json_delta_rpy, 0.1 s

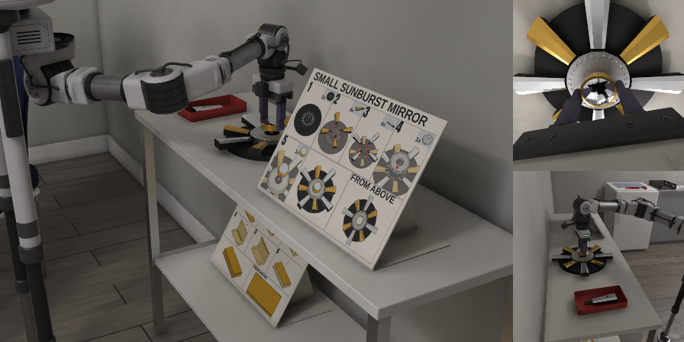R 760 -178 61, 0 0 -100, 19 -98 0, 57. Base. Camera -85 -1776 698, 41 82 -39, 89 -45 0

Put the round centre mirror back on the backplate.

{"arm": {"position": {"x": 0.0, "y": 0.1, "z": -2.4}, "rotation": {"roll": -0.2, "pitch": 0.1, "yaw": 0.0}, "grip": 0.43}}
